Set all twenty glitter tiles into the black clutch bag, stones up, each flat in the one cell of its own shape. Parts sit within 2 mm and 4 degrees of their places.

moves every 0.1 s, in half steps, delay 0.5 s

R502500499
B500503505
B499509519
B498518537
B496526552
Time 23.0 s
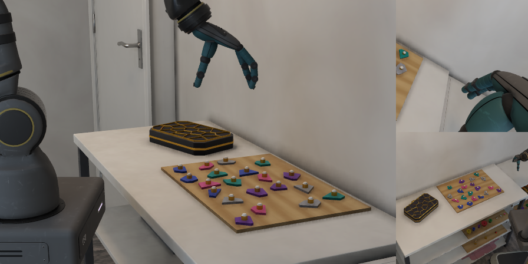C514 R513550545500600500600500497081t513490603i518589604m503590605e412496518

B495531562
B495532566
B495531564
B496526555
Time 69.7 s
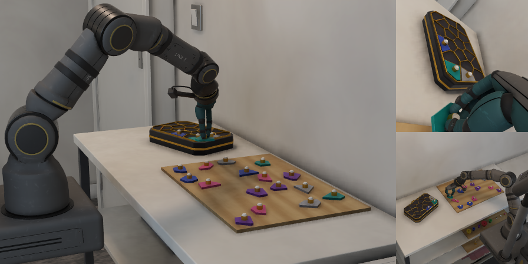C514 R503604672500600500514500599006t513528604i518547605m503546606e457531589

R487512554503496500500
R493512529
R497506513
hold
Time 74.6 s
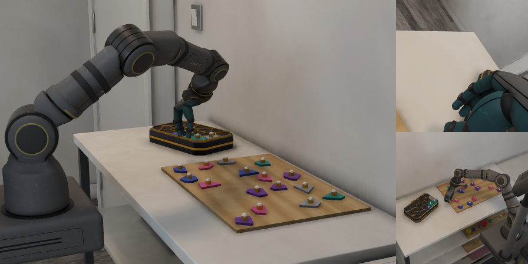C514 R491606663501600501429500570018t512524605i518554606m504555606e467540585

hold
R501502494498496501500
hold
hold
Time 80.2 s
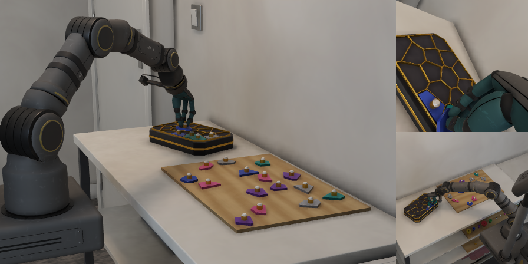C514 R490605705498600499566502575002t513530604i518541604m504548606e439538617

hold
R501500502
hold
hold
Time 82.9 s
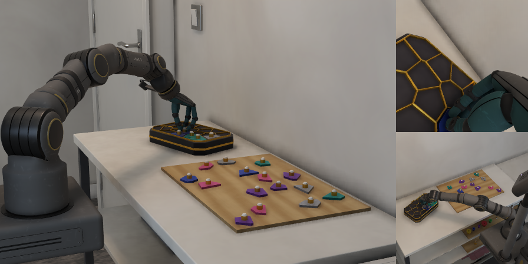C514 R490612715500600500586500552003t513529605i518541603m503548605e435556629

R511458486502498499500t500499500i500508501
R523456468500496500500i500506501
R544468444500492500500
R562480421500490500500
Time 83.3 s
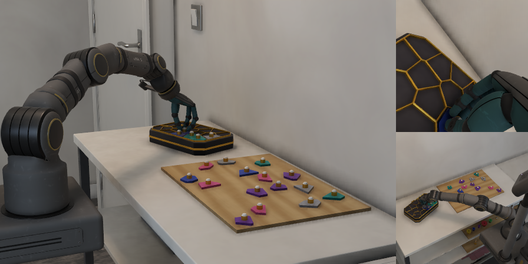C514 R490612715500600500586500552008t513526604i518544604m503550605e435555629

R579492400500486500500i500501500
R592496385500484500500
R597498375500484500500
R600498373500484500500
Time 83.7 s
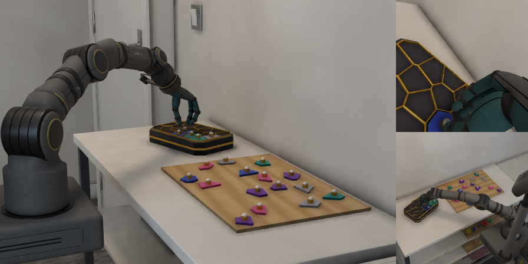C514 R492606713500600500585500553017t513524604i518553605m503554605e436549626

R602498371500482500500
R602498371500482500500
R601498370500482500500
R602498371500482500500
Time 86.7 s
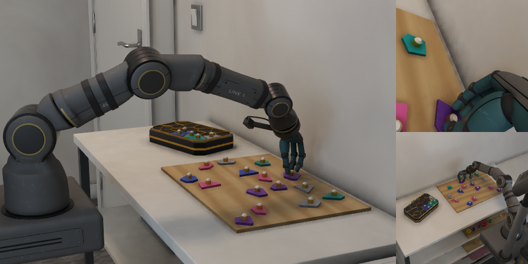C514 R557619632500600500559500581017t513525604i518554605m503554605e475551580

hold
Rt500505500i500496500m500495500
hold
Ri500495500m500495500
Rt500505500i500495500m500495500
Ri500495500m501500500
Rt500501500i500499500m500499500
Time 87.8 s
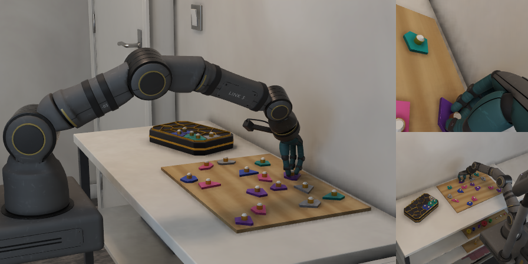C514 R557620632500600500559500581008t513529605i518549606m503549606e475551580

R493470501500504500500i500497499
R480456504500510500500
R459444510500522500500
R434434517500536500500
R410444522497550500500
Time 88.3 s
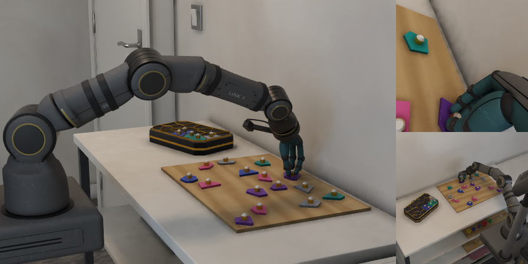C514 R557620632500600500559500581006t513530604i517548605m503549605e475551580

R391472524498562501500t500506498m501497499
R379506526498570501500t500507498
R373530528500572500500i500496499
R381540527502568499500
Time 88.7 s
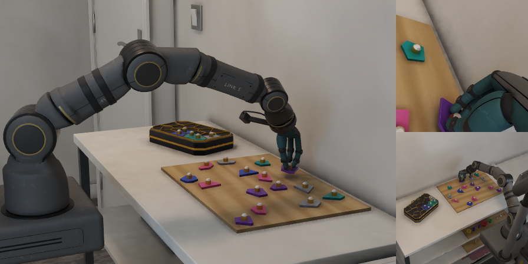C514 R553613633500600500565500576006t513529605i518548605m503549605e468541581

R394540524502562499500
R415534519502550499500
R439526513499538498500
R462522507499524498500
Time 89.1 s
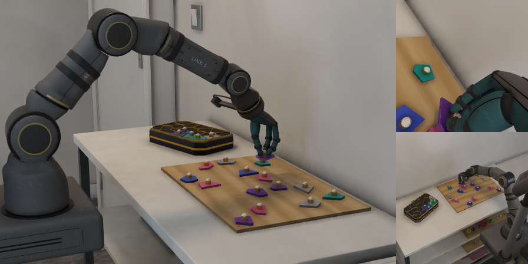C514 R535609637499600499587501550006t513530604i518548605m503549606e449527591

R481518505i499497499
R493516501t500505499i499498499
R500512500
R502510499498500501500
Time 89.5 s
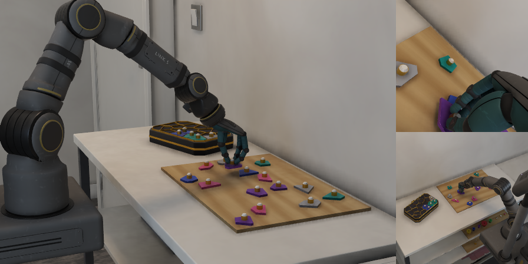C514 R518616641500600501598500518006t513530604i518548605m504549606e434526605

hold
hold
hold
R500500500t500503499i500498499m500498499
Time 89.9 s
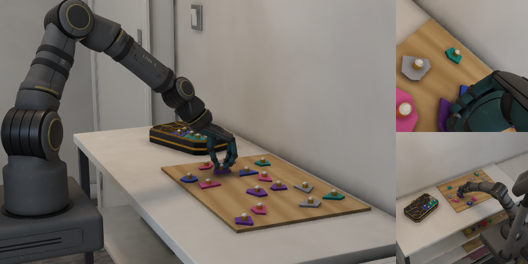C514 R515619642500600500599499510006t513530605i518548605m504549606e431527608

Rt500499500i500499500m500499500
R500498500i500501500m500501500
Rt500498500i500502500m500502500
Rt500498500i500503500m500503500
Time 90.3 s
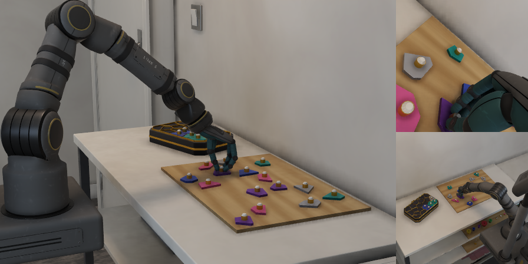C514 R515620642500600500599500511007t513529605i517548605m503549606e431528608

R502496499t500497500i500503500m500503500
R502484499t500496500i500504500m500504500
R503470495t500497500
R511458486500496500500t500499500
R523454471500490500500
R541448449500480500500
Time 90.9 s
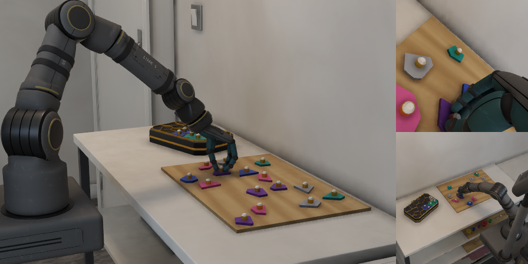C514 R515619642500600500599500511012t513527605i518551605m503552606e431527608

R557442428500472500500
R572446408500466500500
R582458395500462500500
R589476387500458500500
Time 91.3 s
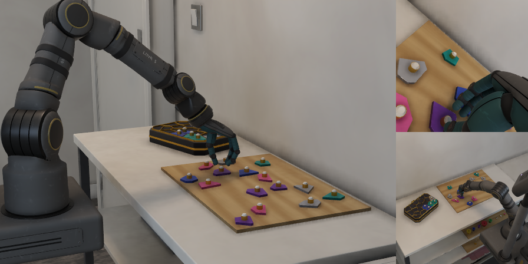C514 R516614640500600500599500512018t513524605i518554605m503555606e431525604

R592488382502456499500
R594494378502456499500
R596498376502456499500
R596512376502454499500
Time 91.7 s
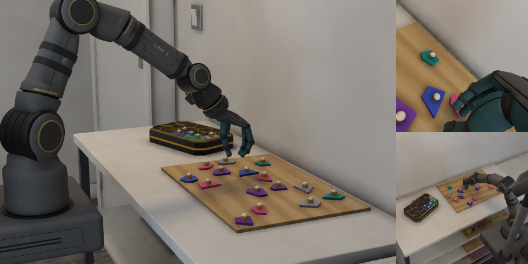C514 R526606627500600499596501529018t513524605i518554605m503555606e439521590

R594528378502454499500
R584538388502458499500
R573540402502466499500
R555536425502474499500
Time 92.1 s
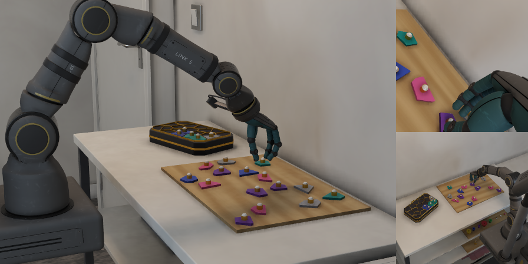C514 R541604609500600499585501552018t513524605i518554605m503555606e452524576

R540530447500482500500
R522520470
R510510487499496498500
hold
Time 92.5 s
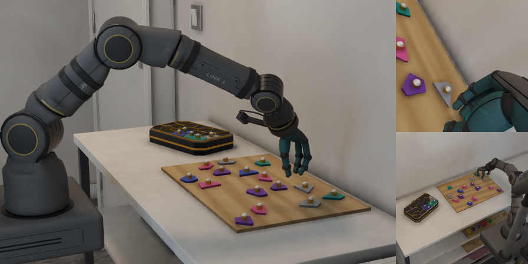C514 R556609590500600500570500571018t513524605i518554605m503555606e466537564

hold
hold
R500498500
hold
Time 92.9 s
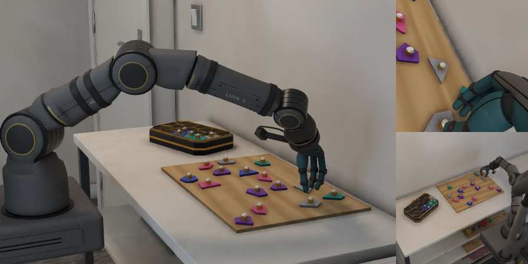C514 R561613583500600500564500576018t513524605i518554605m503555606e471545560

hold
R501498502
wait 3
R497512500
R497524500
R497532500
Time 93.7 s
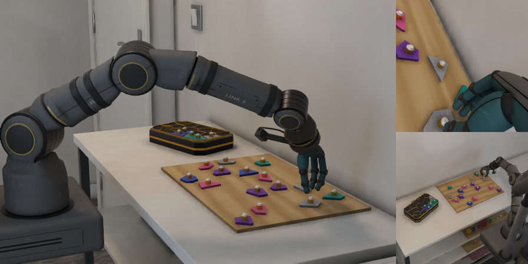C514 R561613583500600500564500576018t513524605i518554605m503555606e471545560

R499530498
R500524500
R500516500
hold
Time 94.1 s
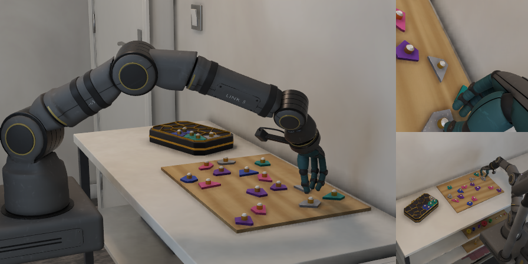C514 R561615584500600500564500576018t513524605i518554605m503555606e471545560

hold
hold
hold
Rt500500499
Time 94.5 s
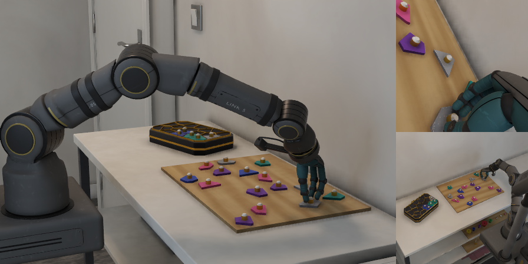C514 R561619583500600500564500576018t513524605i518554605m503555606e472547560

R500502500
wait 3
Rt500503501i500496500m500494500
hold
Rt500504500i500495500
Rt500506500i500495500m500494500
Rt500506500i500495500m500498500
Rt500502500i500495500m500499500
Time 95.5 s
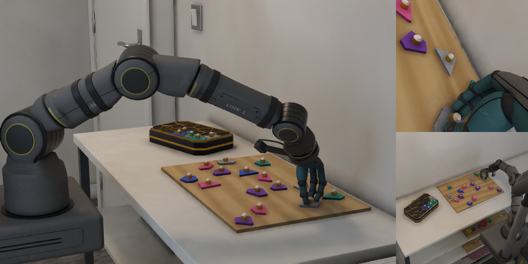C514 R561620584500600500564500576016t513525604i518553605m503554606e472547560

Rt500503499i500499500m500498499
Rt500507497i500497498m500496498
Rt501509497i500496498m500495498
hold
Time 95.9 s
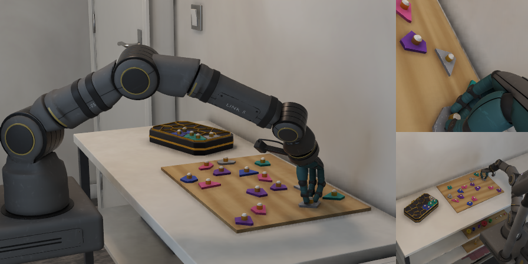C514 R561620584500600500564500576008t513528605i518548606m503548606e472547560

R500496500
R500488500
R494472505500504500500
R485456517500512500500
R469442538500526500500
R451434557500544500500
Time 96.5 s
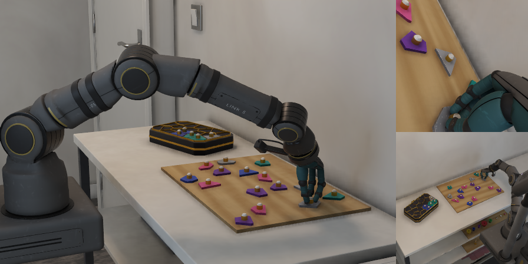C514 R561620584500600500564500576006t513529605i518547605m503547606e472547560

R432446578500560500500
R417474595498572501500
R411504600500576500500
R414524598500576500500e424458613
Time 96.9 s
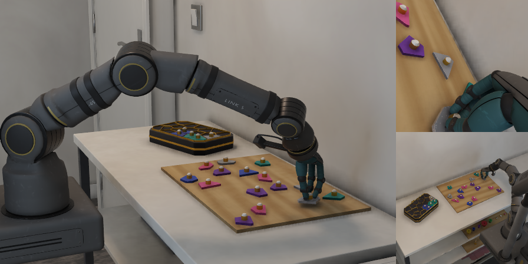C514 R559615585500600500567500574006t513529605i518547605m503547606e469541561

R419534594502572499500e431480618
R427538588502566499500
R435536581502558499500t499508498i499496498
R449528561499546498500
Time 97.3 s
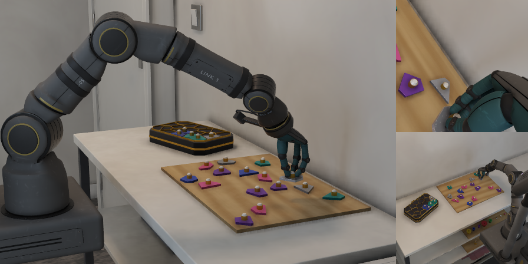C514 R548608598499600499588501548005t514529605i518547605m503547606e455527575

R464522545499534498500
R480518524499520498500t499507498i500497499
R492518512t499506498
R498514504
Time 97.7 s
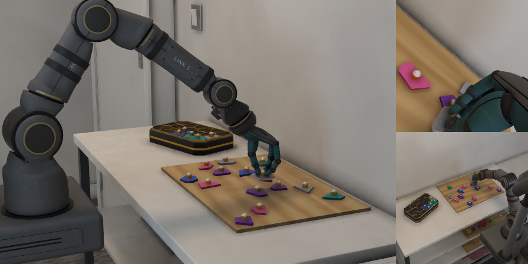C514 R536613611499600500599501514005t514529605i518547605m503547606e447524589

R500512500
hold
hold
hold
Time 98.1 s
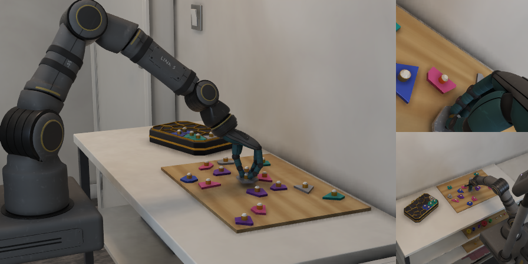C514 R529618620500600501600500491005t513529605i518547605m503547606e439528604

hold
hold
Rt499503499i500499499m500498499
R502500499t500501500i500500501m500499500
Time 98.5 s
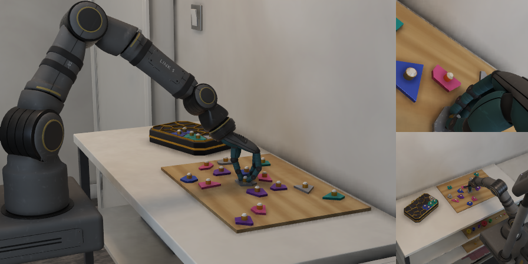C514 R528620621500600500600500490006t513529605i518547605m503547606e439528605

Rt500499500i500501500m500501500
Rt500498500i500502500m500502500
Rt500498500i500503500m500503500
R502496499t500497500i500503500m500504500
R502484499t500495500i500505500m500507500
R503468497500502500500m501505500
R513458494500508500500t500499500
R531454488500516500500
R558448479500528500500
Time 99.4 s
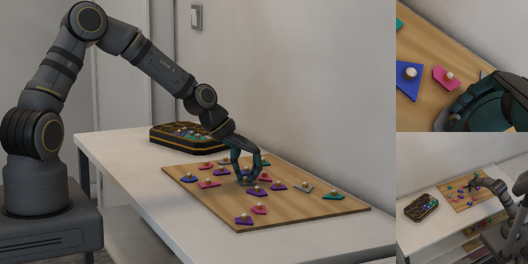C514 R528620621500600500600500490011t513526605i518550605m503550606e439528605

R584444471500538500500m500499500
R609462463500550500500
R621492459500556500500
R618520461500556500500
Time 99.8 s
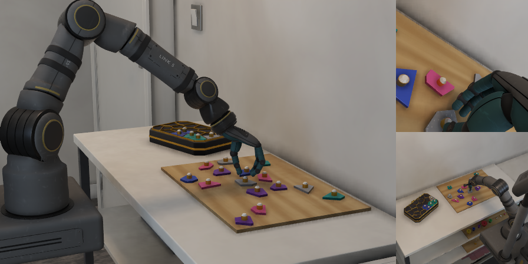C514 R530614620500600500599500487019t513523605i518554605m504555606e439527604

R603534465500550500500
R578536473500538500500
R553530480499526498500
R528518487500514497500
